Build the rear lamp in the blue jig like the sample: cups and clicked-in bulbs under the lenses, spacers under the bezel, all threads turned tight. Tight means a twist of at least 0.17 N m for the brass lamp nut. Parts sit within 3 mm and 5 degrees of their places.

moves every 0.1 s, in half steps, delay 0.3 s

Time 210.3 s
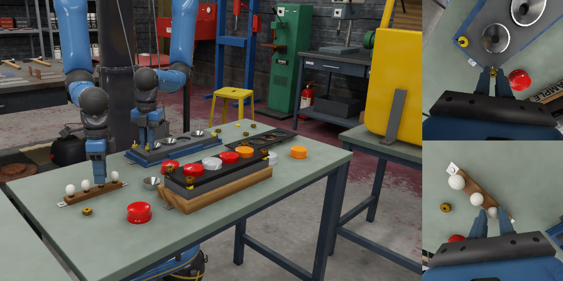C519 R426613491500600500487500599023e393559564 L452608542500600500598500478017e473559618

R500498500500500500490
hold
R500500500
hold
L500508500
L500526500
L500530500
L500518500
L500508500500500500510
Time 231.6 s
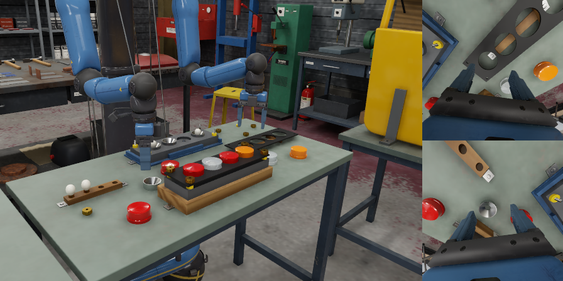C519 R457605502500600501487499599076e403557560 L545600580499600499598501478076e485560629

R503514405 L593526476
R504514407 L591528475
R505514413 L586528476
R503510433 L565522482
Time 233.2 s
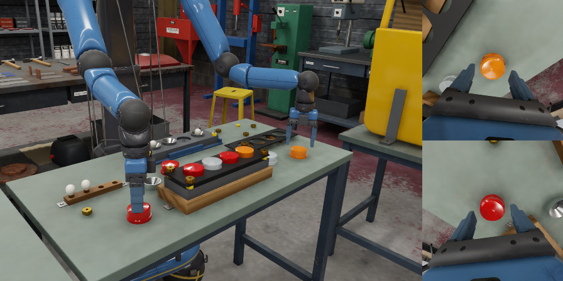C519 R458612459500600500487500599076e418538526 L587612569500600499598500478076e519547610

R503526496 L500530498
R502528498 L500532498
R502524500 L500526498
R500516500 L500516500
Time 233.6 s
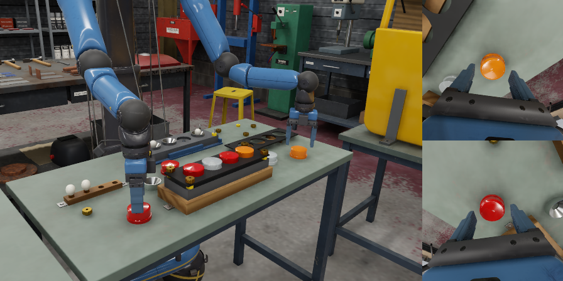C519 R458613459500600500487500599076e418537526 L587613569500600499598500478076e519547610

R500508500500500500476 L500508500500500498476
L500504502
R500500500 L500502500500500500500
hold
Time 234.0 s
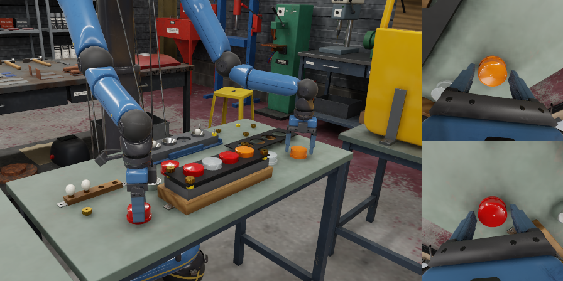C519 R459619459500600500487500599076e419535524 L587619568500600500598500478076e520546609

L500500500
hold
R500500500500500500493
L500500502500500500492
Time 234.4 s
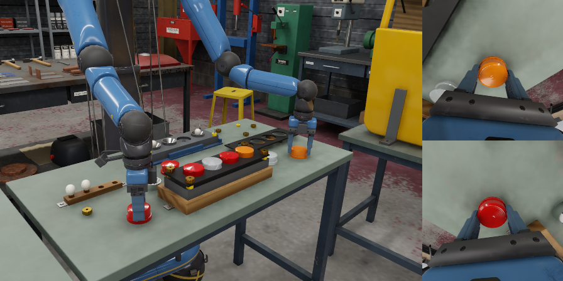C519 R459619459500600500487500599057e419534523 L587619568500600500598500478058e520546609

hold
R500500500500500500504 L500500500
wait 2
R500484502 L498484500
R499468506 L494466501
R499454526 L476450507
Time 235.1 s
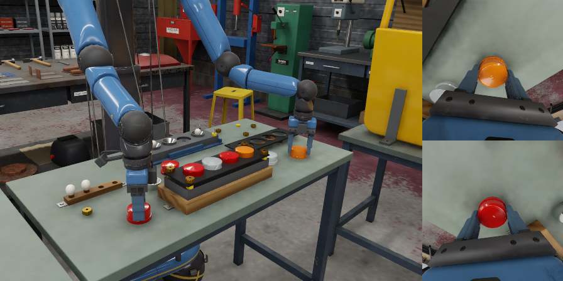C519 R459619459500600501487499599057e420534523 L587619568500600500598500478057e520546609

R496444550 L455442513
R493454574 L431454521
R494472591 L413472526
R495482599 L405484526
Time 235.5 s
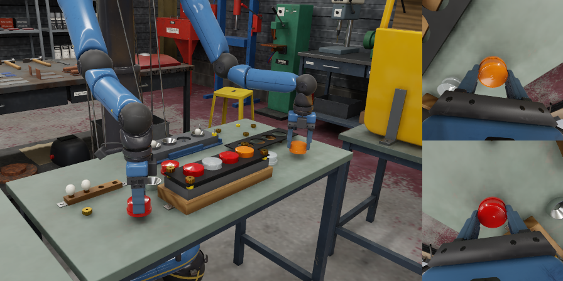C519 R459614460500600501487499599057e417539528 L586614568500600500598499478057e517548611

R495486599 L406488524
R495488599 L406488524
R497488599 L405488526
R496490601 L405490526
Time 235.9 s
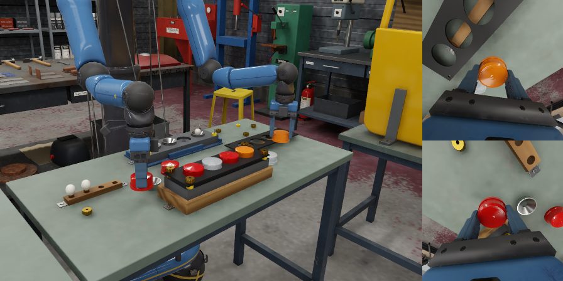C519 R458605480500600500487500599057e411550544 L567605574501600499598499478057e501556619

R494490601 L405490526
R495490599 L405490526
R495492599 L405492526
R495494599 L405492526
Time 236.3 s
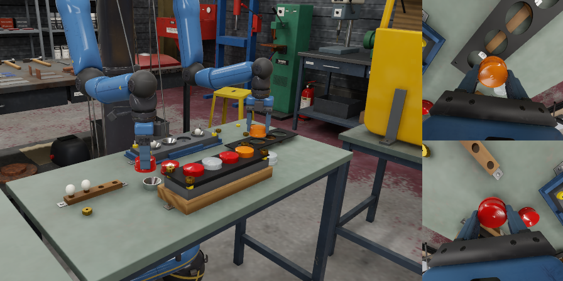C519 R457603502500600500487500599057e403557560 L547603579501600500598499478057e485560629

R495494599 L406494524
R497494599 L406496524
R497496599 L405496526
R497498599 L407496526
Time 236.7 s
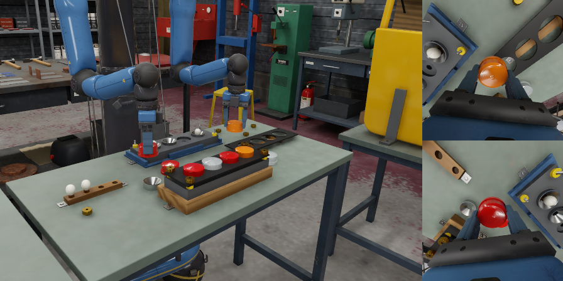C519 R456601524500600500487500599057e394560572 L525600585501600500598499478057e471560642

R495498595 L412498523
R497500575 L429500519
R498502549 L453502513
R499502524 L477502504
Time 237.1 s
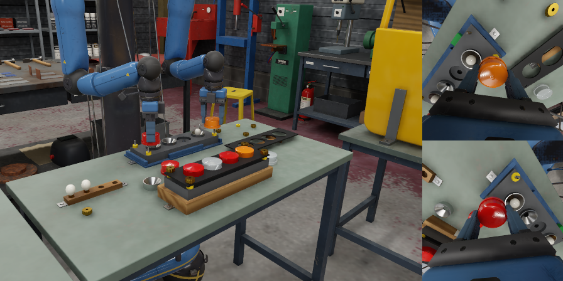C519 R455599546500600500487500599057e385561579 L504599591501600500598499478057e464556658

hold
R502500500
L500500500
hold
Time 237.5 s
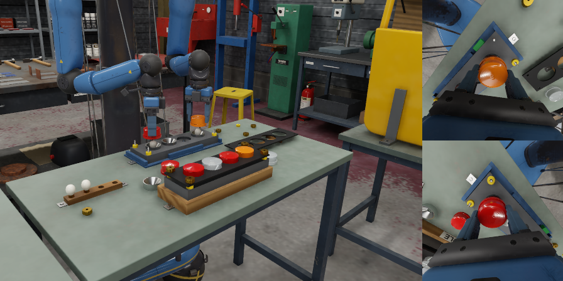C519 R454599558500600500487500599057e380560580 L493599594501600500598499478057e466553668

hold
hold
hold
R502514500 L498514500
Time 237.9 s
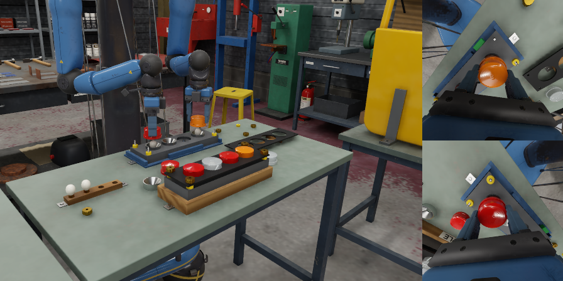C519 R454600558500600501487499599057e380560580 L493600594500600500598500478057e466553668

R502528502 L498530498
R502532502 L498534498
R500528502 L500530500
R498522502 L500522502
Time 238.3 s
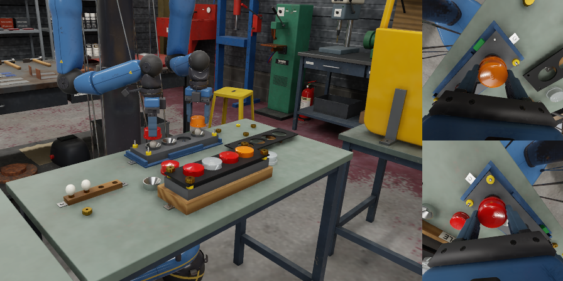C519 R454601558500600501487499599057e380560580 L493601594500600500598500478057e466553668

R500516500 L500514500
R500516500 L500514500
R500514500 L500518500
R500508500
